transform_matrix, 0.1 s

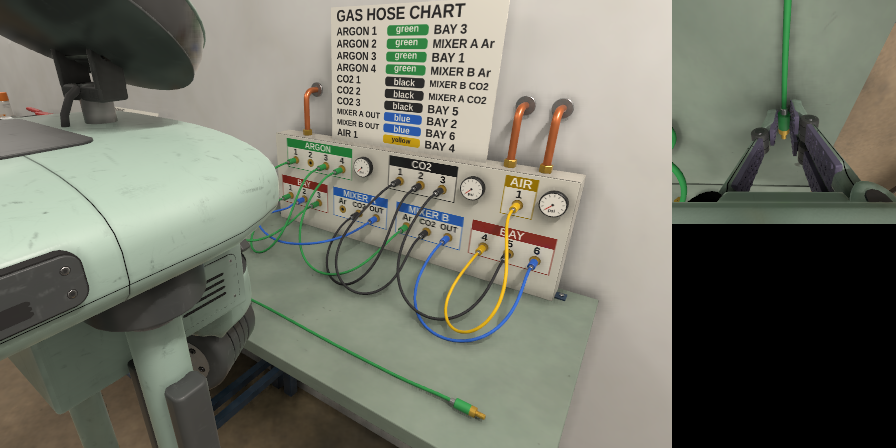R 456 292 22, -1 23 -97, -100 -5 0, 15. Base. Camera -30 -421 519, 73 55 -41, 60 -80 -1
matrix: 0.046 -0.999 -0.012 0.456 -0.973 -0.048 0.226 0.292 -0.226 0.002 -0.974 0.022; gripper: 0.015
base: 0.000 0.000 0.000

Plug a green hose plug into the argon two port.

matrix: 0.034 -0.999 -0.009 0.457 -0.973 -0.035 0.226 0.293 -0.226 0.001 -0.974 0.030; gripper: 0.000
